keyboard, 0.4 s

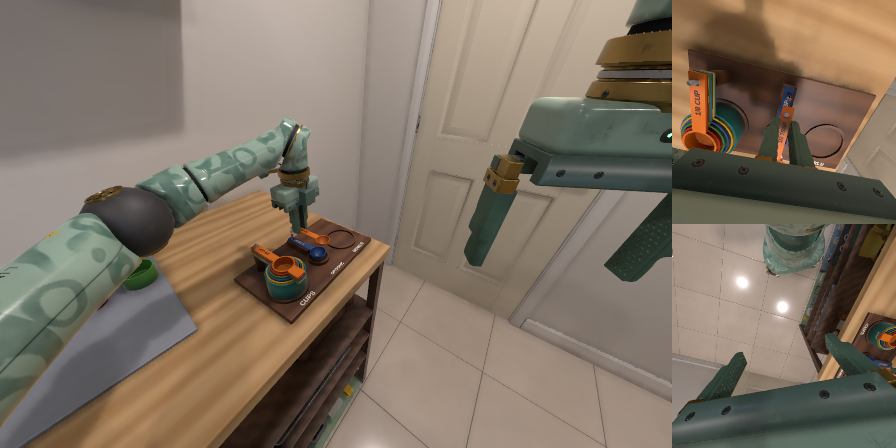R 188 133 149, 0 100 0, -99 0 15, 110. L -92 320 469, 0 100 0, 58 0 81, 14. Base. Camera 411, 0 55 83, 100 0 0

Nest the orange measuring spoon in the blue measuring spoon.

L> d1 f2 x14
